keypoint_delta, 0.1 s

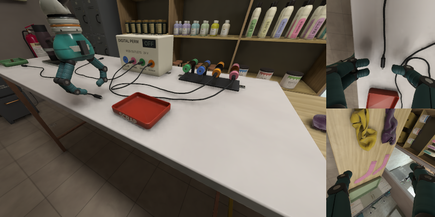R 482 -86 -67, 59 70 41, 9 -56 82, 126, tips 0 -75 146, 12 74 147, -12 74 147. L -220 163 329, 4 100 -3, 44 1 90, 43, tips 0 31 129, 12 -30 131, -12 -30 131. Base. Head 43 35. Camera 194, 0 58 81, 100 0 0

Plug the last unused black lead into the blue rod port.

R500500500 L501515505496500491504500509t500494500i500504500m500504500 B500500500
